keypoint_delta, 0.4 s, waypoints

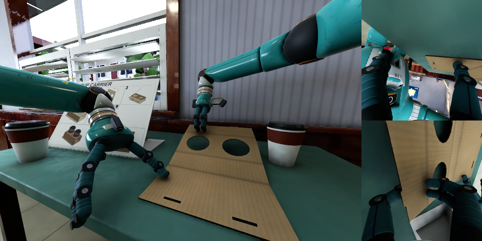R 77 108 436, -13 91 -39, -32 -41 -86, 15, tips 0 -17 130, 12 15 130, -12 15 130. L -84 143 194, 58 63 -52, 58 13 80, 126, tips 0 75 146, 12 -74 147, -12 -74 147. Base. Camera 169, 0 14 99, 100 0 0

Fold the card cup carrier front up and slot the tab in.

R493446484493493480496492489t500497500i500492500m500492500 L502508501488507485500494502t500497501 B500500500
